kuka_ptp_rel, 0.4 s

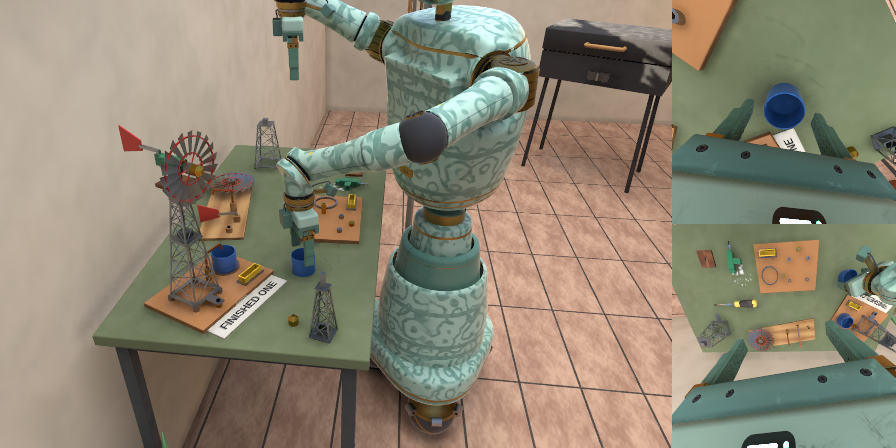R joints 129 33 -90 104 -104 124 -127, 420 -127 410, 0 0 -100, 39 92 0, 110. L joints 94 21 -112 82 112 -79 78, 523 114 56, -1 1 -100, 10 100 1, 81. Torso joints 298. Base. Camera 939 1034 729, -41 -75 -51, -88 48 0

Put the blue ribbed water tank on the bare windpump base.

L: PTP_REL {A1 -2.32, A2 -0.77, A3 -0.14, A4 -2.09, A5 -1.86, A6 1.56, A7 -1.12}
